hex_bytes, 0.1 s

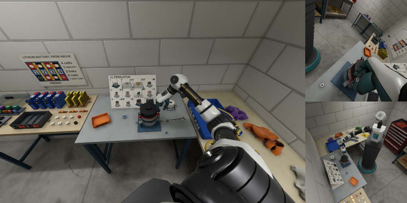R 61 527 518, -1 100 0, -98 0 -21, 8, tips 15 30 124, 15 63 126, 6 44 74, -10 40 66, -21 39 59. Base. Head -37 41. Camera 733, 0 66 75, 100 0 0

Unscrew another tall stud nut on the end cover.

7A982C7D37FE8048E4E8C800800800800800800800800800800800800800800800800800800800800
